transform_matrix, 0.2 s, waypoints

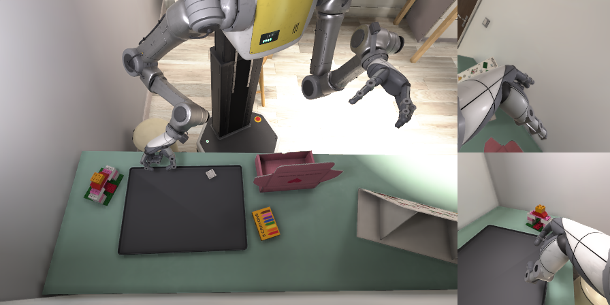R 265 -534 90, 49 -24 -84, -44 -90 0, 26, tips 15 21 122, 17 80 124, 7 47 80, -11 43 71. L 525 15 440, 47 -86 -20, -88 -46 -10, 104, tips 9 10 133, 25 -112 135, 6 -113 135, -11 -113 131. Base. Camera 677 -520 943, -38 25 -89, 47 88 5
right matrix: 0.757 -0.436 0.486 0.265 -0.367 -0.900 -0.236 -0.534 0.540 0.001 -0.842 0.090; gripper: 0.026; thumb: 0.015 0.021 0.122; index: 0.017 0.080 0.124; middle: 0.007 0.047 0.080; ring: -0.011 0.043 0.071
left matrix: 0.009 -0.884 0.467 0.525 -0.222 -0.457 -0.861 0.015 0.975 -0.096 -0.201 0.440; gripper: 0.104; thumb: 0.009 0.010 0.133; index: 0.025 -0.112 0.135; middle: 0.006 -0.113 0.135; ring: -0.011 -0.113 0.131
base: 0.000 0.000 0.000

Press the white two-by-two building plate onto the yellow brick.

right matrix: 0.804 -0.311 0.507 0.287 -0.266 -0.950 -0.162 -0.485 0.533 -0.004 -0.846 0.076; gripper: 0.031; thumb: 0.014 0.017 0.124; index: 0.017 0.080 0.123; middle: 0.006 0.047 0.080; ring: -0.011 0.044 0.071
left matrix: 0.008 -0.884 0.467 0.525 -0.222 -0.457 -0.861 0.015 0.975 -0.097 -0.199 0.440
